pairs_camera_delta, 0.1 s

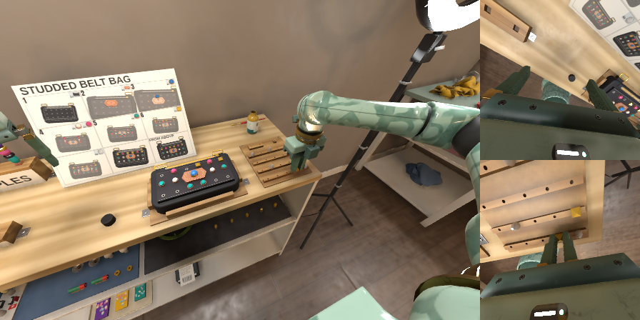R 188 24 566, 0 72 69, 93 -25 26, 13. L -455 29 344, 0 72 69, 74 -47 48, 110. Base. Camera 1281, 0 -72 -70

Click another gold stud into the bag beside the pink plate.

R: position x=+0 y=+0 z=+0 rotation rx=+0.1 ry=+0.0 rz=+0.0 grip=-6 | L: position x=+0 y=+0 z=+0 | base forward=+0 left=+0 turn_left=+0.0
